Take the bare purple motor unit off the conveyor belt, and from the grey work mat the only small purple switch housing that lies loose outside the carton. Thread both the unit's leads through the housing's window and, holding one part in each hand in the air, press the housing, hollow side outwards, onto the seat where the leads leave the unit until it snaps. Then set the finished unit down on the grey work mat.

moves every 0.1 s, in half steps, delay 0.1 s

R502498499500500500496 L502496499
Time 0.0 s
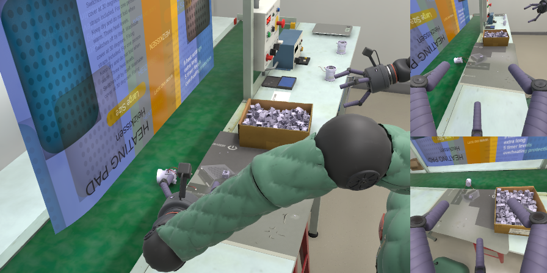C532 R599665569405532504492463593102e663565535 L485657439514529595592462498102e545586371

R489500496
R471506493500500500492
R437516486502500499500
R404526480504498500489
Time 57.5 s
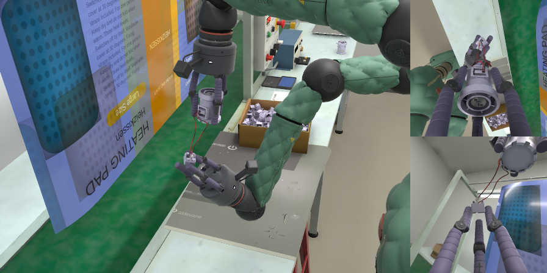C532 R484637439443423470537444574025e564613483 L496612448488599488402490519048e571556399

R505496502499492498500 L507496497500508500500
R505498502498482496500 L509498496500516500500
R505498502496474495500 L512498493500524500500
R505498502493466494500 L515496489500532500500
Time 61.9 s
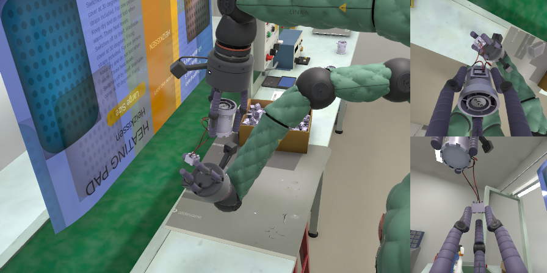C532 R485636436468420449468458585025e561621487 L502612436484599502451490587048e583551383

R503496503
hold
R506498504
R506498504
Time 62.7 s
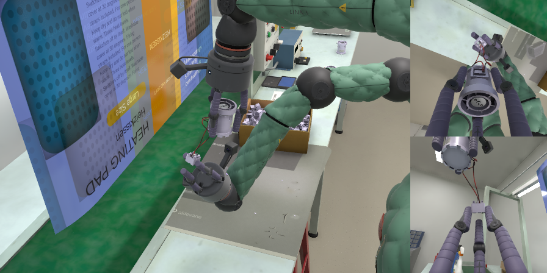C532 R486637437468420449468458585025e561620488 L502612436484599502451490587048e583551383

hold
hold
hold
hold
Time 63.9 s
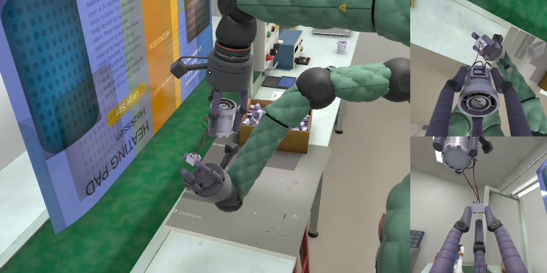C532 R486637437468420449468458585025e561621488 L502612436484599502451490587048e583551383

hold
hold
hold
hold
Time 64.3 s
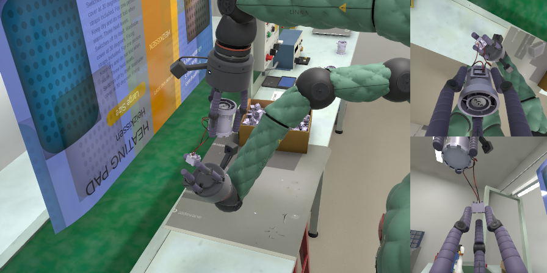C532 R486637437468420449468458585025e561621488 L502612436484599502451490587048e583551383

R503498501
hold
R502500499
R502500499
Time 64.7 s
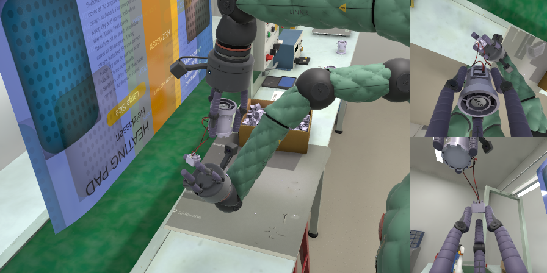C532 R486637437468420449468458585025e561621488 L502612436484599502451490587048e583551383

R501498497
R501496497
R500494496
hold
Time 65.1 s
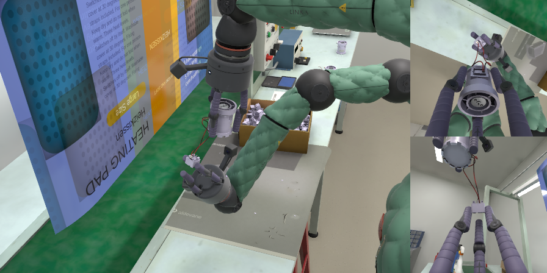C532 R485638436468420449468458585025e561622487 L502612436484599502451490587048e583551383

R499494498
hold
R500496500
hold
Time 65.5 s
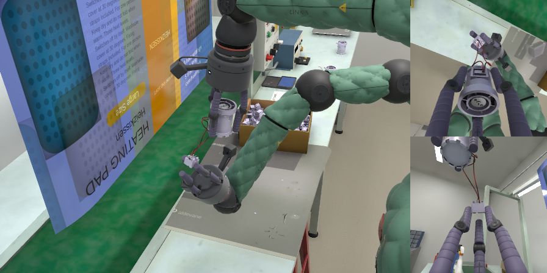C532 R485637435468420449468458585025e560622487 L502612436484599502451490587048e583551383

hold
hold
R504496500
hold
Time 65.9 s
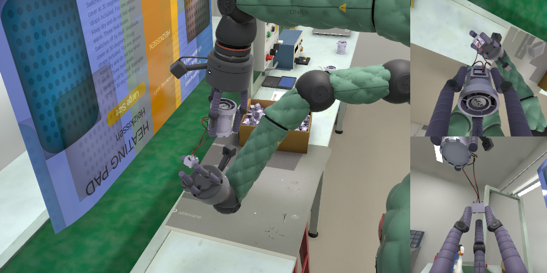C532 R484638435468420449468458585025e560622487 L502612436484599502451490587048e583551383

hold
hold
hold
hold
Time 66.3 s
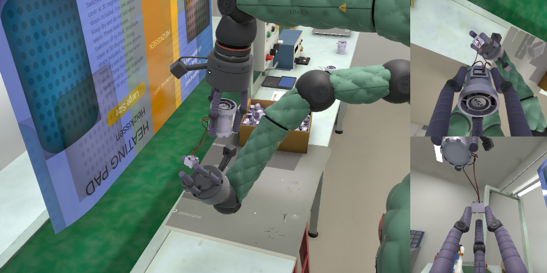C532 R485637435468420449468458585025e560622487 L502612436484599502451490587048e583551383

hold
R503494501
R503492501
R503490501
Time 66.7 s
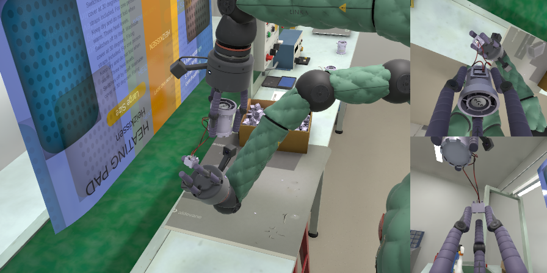C532 R485637435468420449468458585025e560622487 L502612436484599502451490587048e583551383

R505488502
R505488502
R506488504
hold
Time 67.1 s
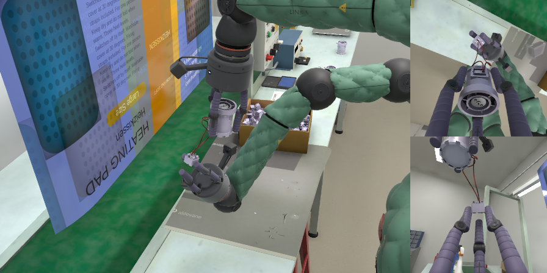C532 R485636435468420449468458585025e561621487 L502612436484599502451490587048e583551383

hold
hold
hold
hold
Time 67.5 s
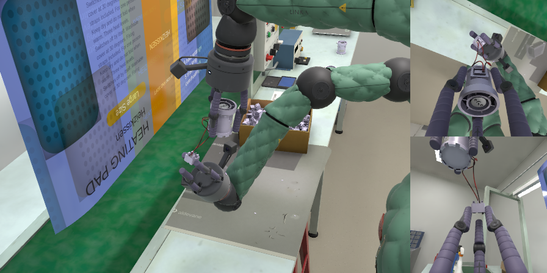C532 R485636436468420449468458585025e561620487 L502612436484599502451490587048e583551383

hold
hold
hold
hold
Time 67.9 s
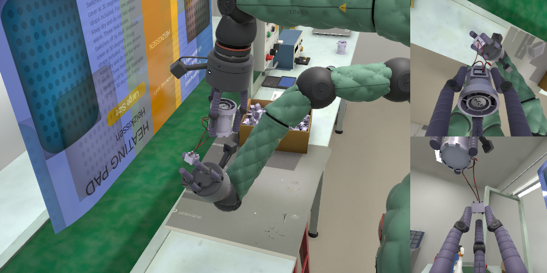C532 R485636436468420449468458585025e561620487 L502612436484599502451490587048e583551383

hold
hold
hold
hold
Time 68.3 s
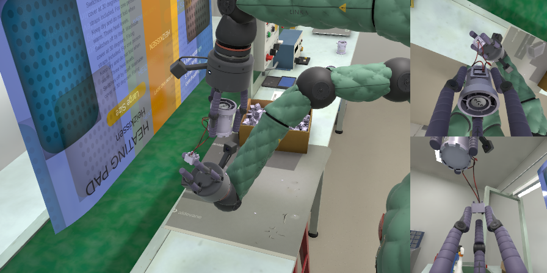C532 R485636436468420449468458585025e561620487 L502612436484599502451490587048e583551383

R503492503
R505490502
R506490504
R506490504
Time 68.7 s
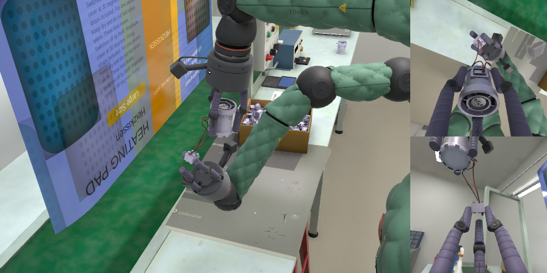C532 R485635436468420449468458585025e561620487 L502612436484599502451490587048e583551383

R506488504
R506488504
R505490502
hold
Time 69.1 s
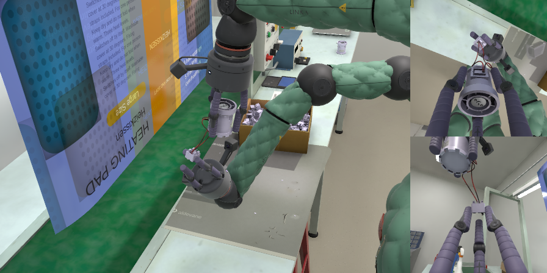C532 R486634436468420449468458585025e561618488 L502612436484599502451490587048e583551383

hold
hold
hold
hold
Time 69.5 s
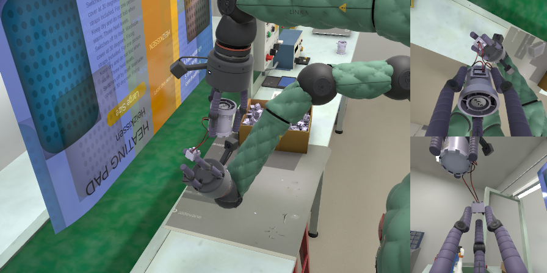C532 R486634436468420449468458585025e561618488 L502612436484599502451490587048e583551383

hold
hold
hold
hold
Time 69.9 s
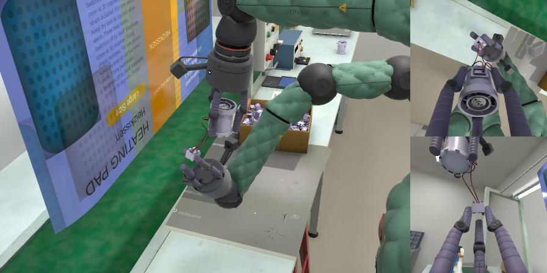C532 R486634436468420449468458585025e561618488 L502612436484599502451490587048e583551383

hold
L505496502500496500500
R504496498497500499500 L504496505500490500500
R507498495 L503494507498478496500
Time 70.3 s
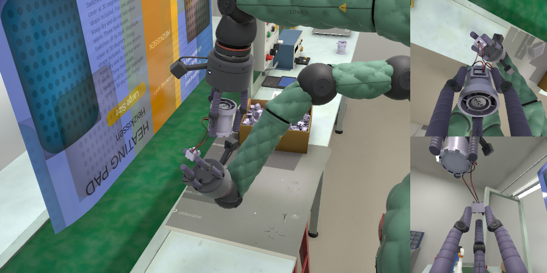C532 R486634436468420449468458585025e561618488 L502612436484599502450490586048e583551383

R509498490498502496500 L501494508499464494500
R512498488498502494500 L500492511501450491500
R516498487498502494500 L499492513502440490500
R519498488497502493500 L498492516503432488500
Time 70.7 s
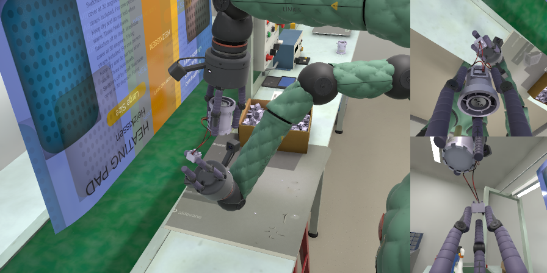C532 R487634434466420450468460586025e562617487 L501612437487599498433493574048e581551386

R518496490495502493500 L496492517505428487500
R519496494496504495500e496482495 L492492517506428489500
R520498496496504495500e498484496 L492492517508428488500
R520498500498504494500 L489490515509428490500
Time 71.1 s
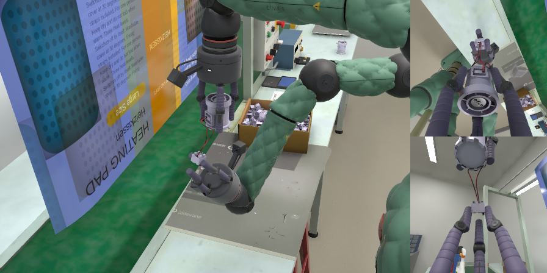C532 R489634433462421453468464588025e562613485 L500611440497600498407497535048e574554391

R520498502498502494500 L489490515511428491500
R518496506498502494500 L488490514512428493500
R517496508 L488490514514426492500
R514492512497504497500 L485492511515426494500
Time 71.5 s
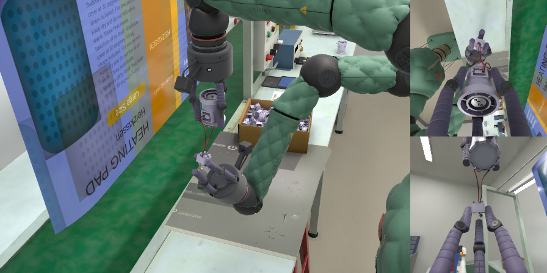C532 R492634433458421454468466588025e563611485 L498610442501600504400501499048e571555393

R512492512498504496500 L483492512515426496500
R509490516498504494500 L482490510516428497500
R505488517498504496500 L482490508517428499500
R503486518498504496500 L483490505517428499500
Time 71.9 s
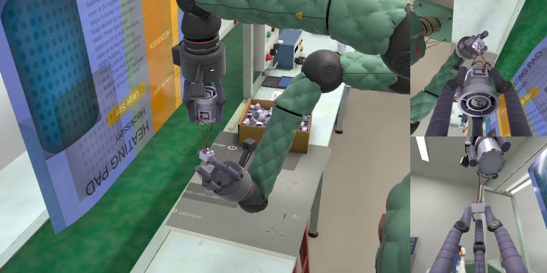C532 R493633435455422457469468590025e564608487 L494609444500599514412507454048e570556391

R501486517498504496500 L482490503516430502500
R497486514498504496500 L484492503514438503500
R497488512 L487492501512446503500
R498490510499502498500 L492494501510460502500
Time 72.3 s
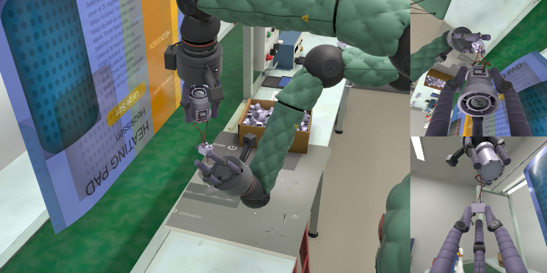C532 R493632437453423458470469590025e565607488 L491608444493598521432511428048e572556389

L496494500506474504500
L498494501503486503500
hold
hold
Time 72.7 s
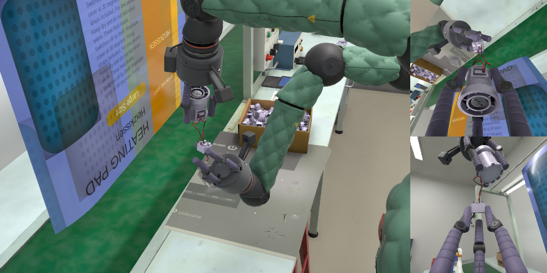C532 R492631438452423458471469591025e565606488 L490608444488597523444513418048e574555387

hold
hold
L504496500
hold
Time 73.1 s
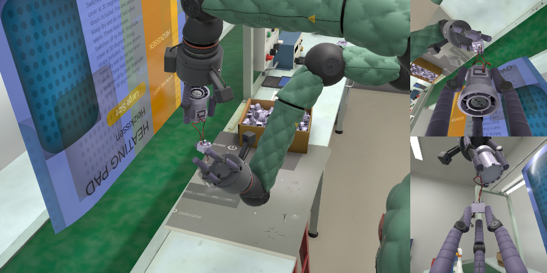C532 R492631438452423458471469591025e565606488 L490608444488597523444513418048e574555387

hold
hold
hold
hold
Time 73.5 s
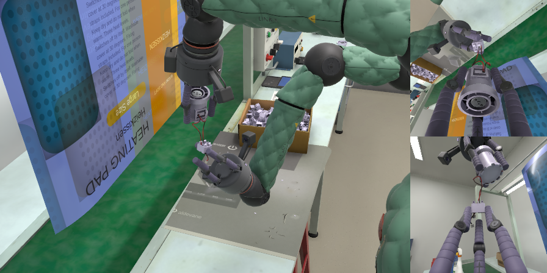C532 R492631438452423458471469591025e565606488 L490608444488597523444513418048e574555387

hold
R503494503503500501500 L505496502502504499500
R502492506506500504500 L505496502504510498500
R502490510514500507500 L507494501508520499500
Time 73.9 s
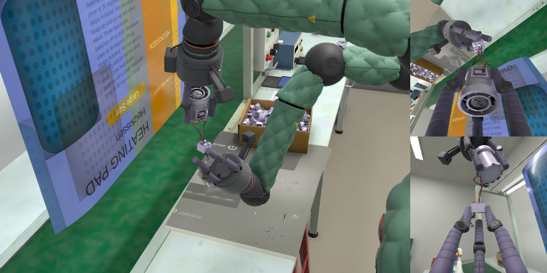C532 R492631438452423458471469590025e565606488 L490608444489596524443513419048e574555387

R501488513520500511500 L510494502511528500500
R502484514524498511500 L512492502514534498500
R504482515524498511500 L512492502516536497500
R506480515522498510500 L512492502517536495500
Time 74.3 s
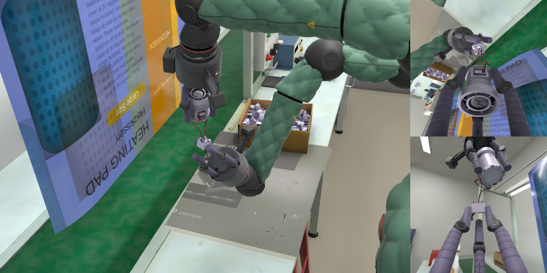C532 R492629440457426449472457586025e566604493 L491607444494595531431519430048e573555386

R506480513517496510500 L510492502519534494500
R507480512512496508500 L509492501519528494500
R507480510 L508492499518524492500
R508478509503498501500 L508492499518520492500
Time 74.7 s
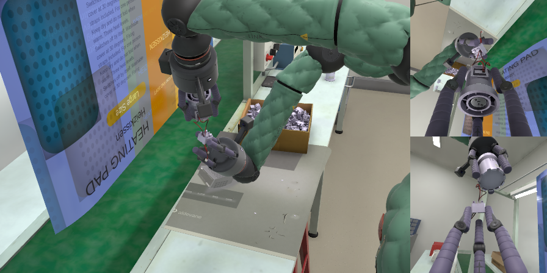C532 R492627442461429442473448581025e568602497 L492607444504591541420528447048e571556385

R510478509497496499500 L506492499518518492500
R512478508494496496500 L506492499518514490500
R514476507489496494500 L506492499518512490500
R515476504486496493500 L504492500516510491500
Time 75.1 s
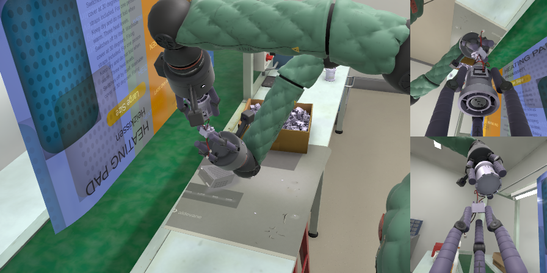C532 R494624443461429442471449581025e569599499 L493606444514586550417537458048e568558384

R517478504485496491500 L504492500516506491500
R512482503488496492500 L504494500512504493500
R510484502489498494500 L503494501509502496500
hold
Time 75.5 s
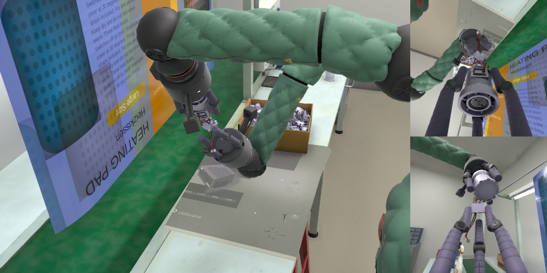C532 R495621444459426446467457584025e570596498 L493605444520580556418545465048e565560384

L503496503502500499500
hold
hold
hold
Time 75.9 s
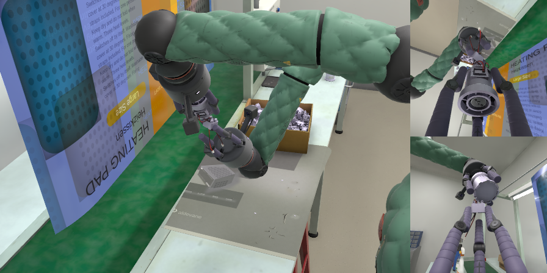C532 R496620444458425448467459585025e571596497 L493605444520580557418546466048e565560383

hold
hold
hold
hold
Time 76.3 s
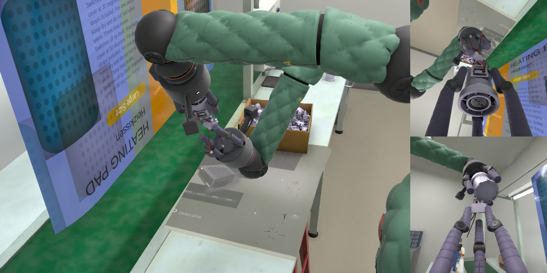C532 R496620444458425448467459585025e571596497 L493605444520580557418546465048e565560383

hold
hold
hold
hold
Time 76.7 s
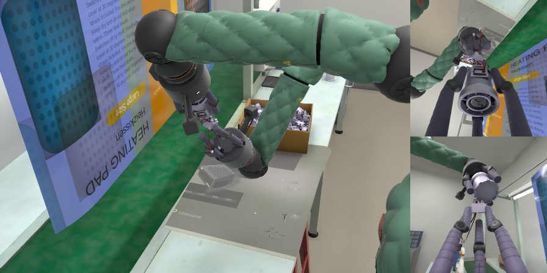C532 R496620444458425448467459585025e571596497 L493605444520580557418546465048e565560383

hold
hold
hold
hold
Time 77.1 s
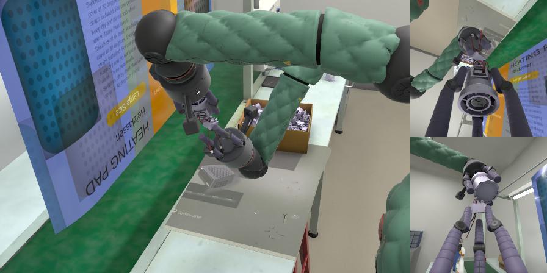C532 R496620444458425448467459585025e571596497 L493605444520580557418546465048e565560383

hold
hold
hold
R503498503507502501500 L504496500503500501500
R504498505515504504500 L504494500504502500500
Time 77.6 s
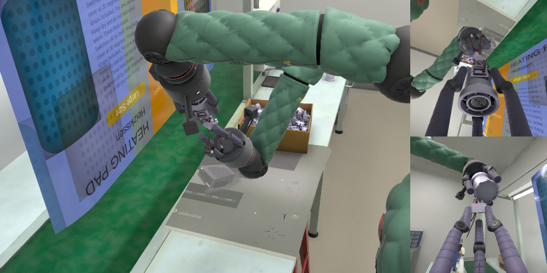C532 R496620444458425448467459585025e571596497 L493605444520580557418546465048e565560383

R503498507530506509500 L504494500508502499500
R504498509543506514500 L504494500512504497500
R506496513555508516500 L504494498516506497500
R506496513562506517500 L504492498518506497500
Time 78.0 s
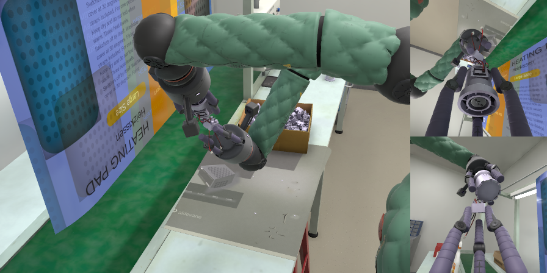C532 R496620444460432439471447580025e573594501 L493605444521577560418548468048e564561383

R506494513564504518500 L504492498520506496500
R507494510566502517500 L504492498520506496500
R507494510566500517500 L504494498519506494500
R507494510566496517500 L504492498519506494500
